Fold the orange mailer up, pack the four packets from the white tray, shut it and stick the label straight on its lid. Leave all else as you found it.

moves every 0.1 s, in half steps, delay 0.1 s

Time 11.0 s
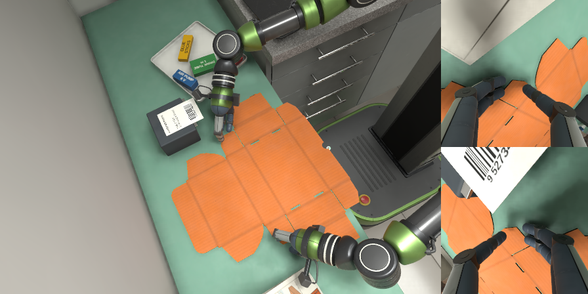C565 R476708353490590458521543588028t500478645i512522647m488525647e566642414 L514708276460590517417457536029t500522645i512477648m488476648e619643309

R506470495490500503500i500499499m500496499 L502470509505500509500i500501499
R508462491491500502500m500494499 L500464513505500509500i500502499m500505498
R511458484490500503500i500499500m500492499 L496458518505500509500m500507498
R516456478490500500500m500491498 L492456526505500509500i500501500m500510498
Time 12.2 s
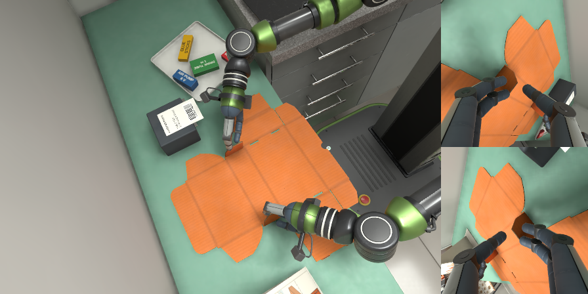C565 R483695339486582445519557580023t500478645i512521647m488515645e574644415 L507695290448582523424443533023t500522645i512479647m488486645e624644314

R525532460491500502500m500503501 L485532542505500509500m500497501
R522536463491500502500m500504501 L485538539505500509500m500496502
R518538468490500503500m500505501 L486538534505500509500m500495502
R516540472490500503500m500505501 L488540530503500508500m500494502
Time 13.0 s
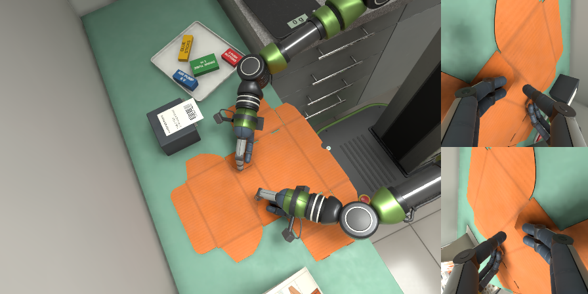C565 R489705329485577438518564575026t500478645i512521647m488521647e573643413 L503705301442577526429436531026t500522645i512479647m488480647e622644314

R510406513 L514406499
R514406522500498500500 L528408496
R524434537503490500500m500499500 L542434495498510497500m500501500
R531466550508476501500 L559466495495524494500m500502500
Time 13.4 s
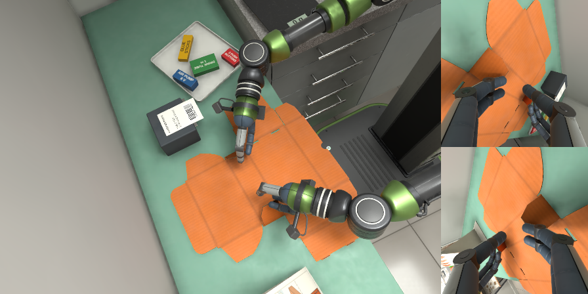C565 R490692331485577438518564575027t500478645i512521647m488523647e578644415 L505692301441577526430436531028t500522645i512479647m488477647e627644317

R540490565514464502500 L576490494490536490500
R549506576517458502500 L592508492489542489500
R557516587518454501500 L604516491487546487500
R562518594518454501500 L609518491487546487500
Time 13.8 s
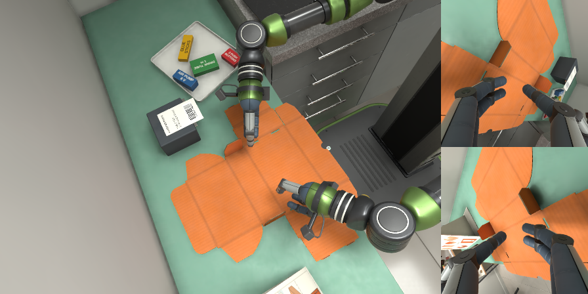C565 R497690341496581442502558581026t500478645i512521647m488522647e580644417 L518691300451581532434442547027t500522645i512479647m488479647e630645318

R562520596518452501500 L612518492487548487500
R562520596518452501500 L615520492489548486500
R558520592518452501500 L609520491489548486500
R556522586518452501500 L602522492489548486500
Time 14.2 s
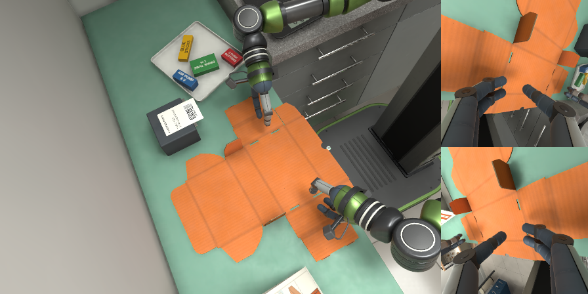C565 R507694357509587451479550584026t500478645i512521647m488522647e582644418 L537694298466587537446450567027t500522645i512479647m488479647e632645319

R550528575516460501500 L589528494490540487500
R547542565510472500500 L579540497493528491500
R541556549507484499500 L564556501496516495500
R535568536 L549568505
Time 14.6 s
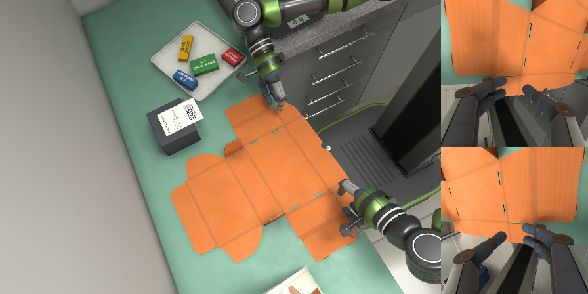C565 R516699370518590461461543582026t500478645i512521647m488522647e583644419 L552699297480590538458457580027t500522645i512479647m488479647e633645320

R526560523 L533562507
R514538512 L519538505
hold
R501504502 L503504500
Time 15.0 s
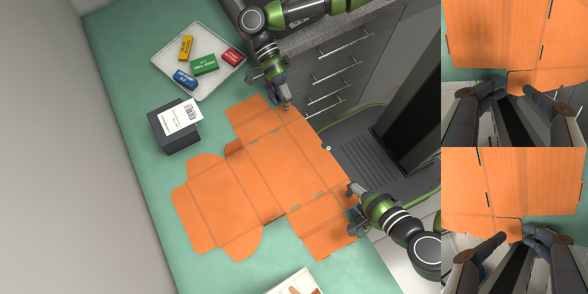C565 R519708374519591462460542581026t500478645i512521647m488522647e585645419 L557708298481590538460457581027t500522645i512479647m488479647e634644321

hold
hold
R505500491 L495500509
R507498482i500501500 L488498517
R507494482496500498500 L489492516503500500500
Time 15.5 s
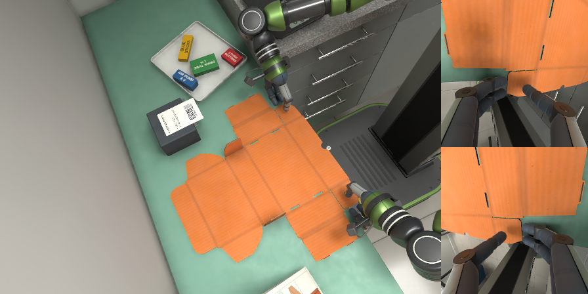C565 R520708373519591462460542581026t500478645i512521647m488521647e585645419 L557709299481590538460457581026t500522645i512480646m488479647e635644321

R503486490493500498500 L495486509504500502500i500499501
R502480496492500496500 L499480506508500504500
R503474498492500496500 L499474506508500504500
R505468494492500496500i500497499m500497499 L499468508509500505500m500503499
